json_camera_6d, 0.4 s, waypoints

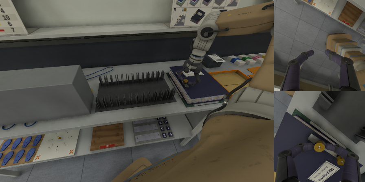R 291 -53 620, -1 69 72, -69 -53 50, 30, tips 0 -24 130, 0 22 131. L -502 244 120, 0 70 72, 80 -43 42, 30, tips 0 24 146, 0 -23 147. Base. Head -37 46. Camera 480, 0 -69 -72
{"right": {"position": [0.291, -0.053, 0.620], "rotation": [-0.726, 0.493, -0.479, -0.687, -0.527, 0.500], "gripper": 0.030, "thumb": [0.000, -0.024, 0.130], "index": [0.000, 0.022, 0.131]}, "left": {"position": [-0.502, 0.244, 0.120], "rotation": [-0.596, -0.577, 0.559, 0.803, -0.427, 0.416], "gripper": 0.030, "thumb": [0.000, 0.024, 0.146], "index": [0.000, -0.023, 0.147]}, "base": [0.000, 0.000, 0.000], "head": [-0.638, 0.801]}

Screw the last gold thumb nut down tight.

{"right": {"position": [0.290, -0.068, 0.601], "rotation": [-0.727, 0.493, -0.478, -0.687, -0.527, 0.501], "gripper": 0.031, "thumb": [0.000, -0.024, 0.130], "index": [0.000, 0.024, 0.131]}, "left": {"position": [-0.502, 0.244, 0.120], "rotation": [-0.596, -0.576, 0.559, 0.803, -0.427, 0.415], "gripper": 0.030, "thumb": [0.000, 0.024, 0.146], "index": [0.000, -0.023, 0.147]}, "base": [0.000, 0.000, 0.000], "head": [-0.636, 0.800]}
